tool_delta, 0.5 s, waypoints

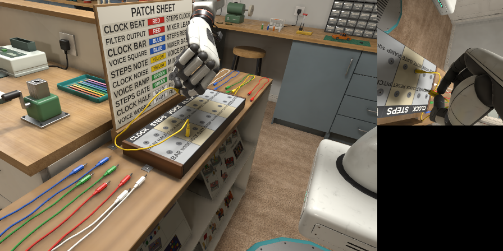R -16 273 630, -60 76 -23, 49 13 -86, 0, tips 25 53 155, 26 78 157, 9 63 92, -14 60 82, -31 58 74. Base. Camera 421, 3 51 86, 100 -6 0

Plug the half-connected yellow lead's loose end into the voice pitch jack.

R471562513484520466500t500506498i501495497m500501498r500502497l500501498 B500500500
